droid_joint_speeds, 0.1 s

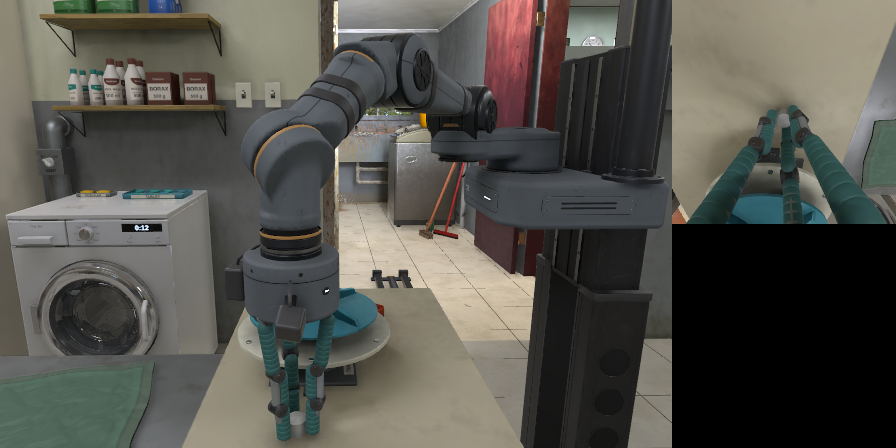R joints -24 -32 72 51 -19 68 81, 481 475 16, 0 -1 -100, 69 73 -1, 22. Torso joints 813. Camera 435 942 350, 0 -98 -22, -100 0 -1

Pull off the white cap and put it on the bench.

[0.02, -0.02, -0.04, 0.03, 0.00, 0.00, 0.01, 0.63, 0.000]
